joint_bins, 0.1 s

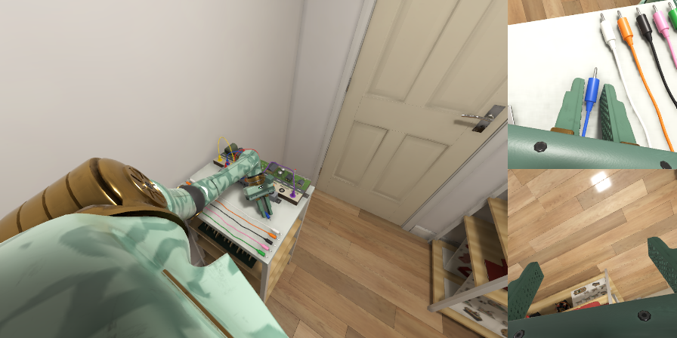R joints 17 140 -10 122 162 -87 39, 293 -399 420, 0 0 -100, 0 100 0, 110. L joints 23 35 -5 63 118 -126 113, 401 353 16, -14 -65 -74, -98 21 1, 18. Torso joints 417. Base. Head 50 42. Camera 94 64 621, 48 57 -67, 77 -64 0

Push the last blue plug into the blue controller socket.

128 128 128 128 128 128 128 255 128 128 127 128 128 128 129 1 128 128 128 128 128 128
